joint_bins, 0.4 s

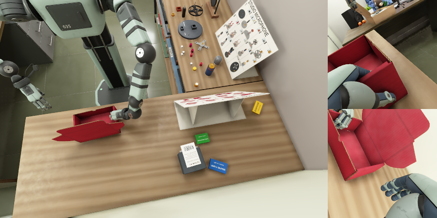R joints 142 72 10 138 23 25 -74, 371 -252 966, 0 0 -100, 91 41 0, 78, tips 13 -6 105, 17 84 106, 3 84 106, -11 85 102. L joints 77 21 54 60 20 -49 -109, 453 83 826, -38 -11 -92, -7 99 -9, 5, tips 17 -41 104, 18 -58 105, 4 -58 104, -11 -58 102. Torso joints 825. Base. Camera 830 279 1754, -36 8 -93, 19 98 2

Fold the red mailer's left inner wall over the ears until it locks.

128 128 128 128 128 128 128 247 128 128 128 128 128 128 128 128 128 128 128 128 128 128 128 129 128 128 128 27 128 135 130 128 124 128 128 125 128 128 125 128 128 128 128 128
